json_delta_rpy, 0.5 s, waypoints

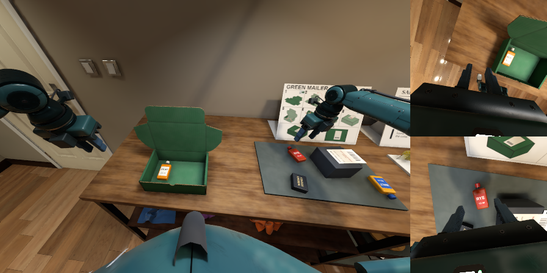R 533 -476 129, 10 2 -99, 17 -99 -1, 68. L 427 310 228, 26 0 -97, 1 -100 0, 30. Base. Camera 113 -5 532, 75 -5 -66, -7 -100 0

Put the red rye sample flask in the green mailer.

{"right": {"position": {"x": -5.5, "y": -3.0, "z": -42.0}, "rotation": {"roll": -0.8, "pitch": 5.6, "yaw": 0.8}, "grip": 0.58}, "left": {"position": {"x": -0.1, "y": -0.2, "z": -0.5}}, "base": {"forward": -0.1, "left": 0.2, "turn_left": 0.0}}
